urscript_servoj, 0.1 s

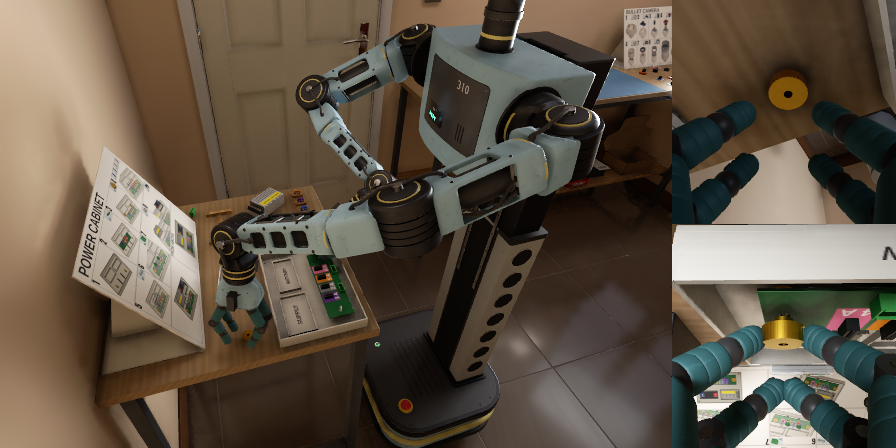R joints 64 23 -118 120 4 -92 26, 389 -44 52, 74 0 -67, 0 100 0, 19, tips 19 -18 130, 19 17 131, -19 5 130, -19 -6 130. L joints 78 11 -106 51 78 -72 19, 594 145 43, 11 22 -97, -89 45 0, 31, tips 19 24 131, 19 -24 131, -19 -24 131, -19 24 131. Torso joints 767. Base. Camera 582 660 733, -25 -73 -64, -95 31 2
servoj([1.1232, 0.3979, -2.0659, 2.0941, 0.0718, -1.6118, 0.4613]) # right
rq_move(213) # right
set_thumb([0.019, -0.018, 0.130]) # right
set_index([0.019, 0.017, 0.131]) # right
set_middle([-0.019, 0.005, 0.130]) # right
set_ring([-0.019, -0.006, 0.130]) # right
servoj([1.3611, 0.1891, -1.8568, 0.8830, 1.3658, -1.2598, 0.3292]) # left
rq_move(183) # left
set_thumb([0.019, 0.024, 0.131]) # left
set_index([0.019, -0.024, 0.131]) # left
set_middle([-0.019, -0.024, 0.131]) # left
set_ring([-0.019, 0.024, 0.131]) # left
set_torso([0.767])
set_base([0.000, 0.000, 0.0000])

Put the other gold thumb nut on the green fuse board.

servoj([1.1233, 0.3980, -2.0670, 2.0906, 0.0701, -1.6093, 0.4613]) # right
rq_move(246) # right
set_thumb([0.019, -0.008, 0.127]) # right
set_index([0.019, 0.001, 0.125]) # right
set_middle([-0.019, -0.008, 0.123]) # right
set_ring([-0.019, 0.008, 0.123]) # right
servoj([1.3552, 0.1856, -1.8577, 0.8773, 1.3626, -1.2539, 0.3288]) # left
rq_move(174) # left
set_thumb([0.019, 0.026, 0.132]) # left
set_index([0.019, -0.026, 0.131]) # left
set_middle([-0.019, -0.026, 0.131]) # left
set_ring([-0.019, 0.026, 0.131]) # left
set_base([0.000, 0.000, -0.0003])
